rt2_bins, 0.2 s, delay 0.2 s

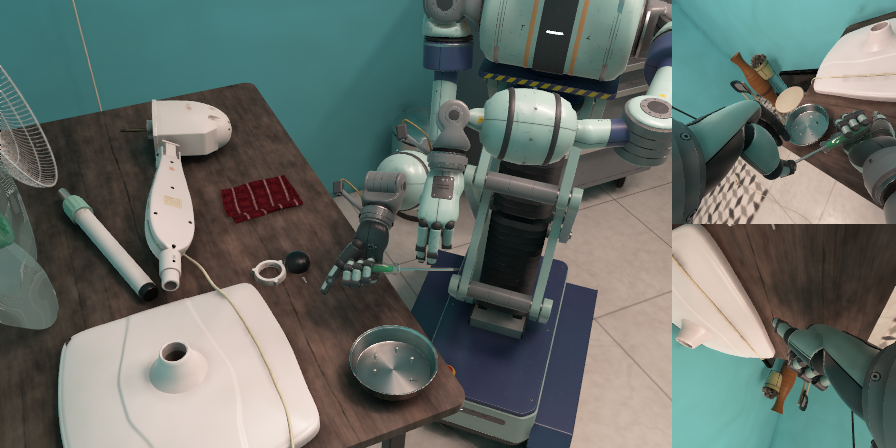R 691 -219 128, 98 3 20, 19 9 -98, 0, tips 68 94 80, 22 39 60, 5 37 57, -12 34 50. L 606 -100 182, -1 -1 -100, -98 -20 1, 31, tips 15 -24 124, 23 -70 125, 6 -70 125, -10 -40 66. Camera 1496 97 982, -71 -29 -64, -38 93 0

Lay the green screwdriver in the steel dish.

0 128 128 128 128 128 128 255 128 128 128 128 128 128 128 128 128 128 128 128 128 128 124 128 128 128 172 128 128 128 128 128 128 128 128 128 128 128 128
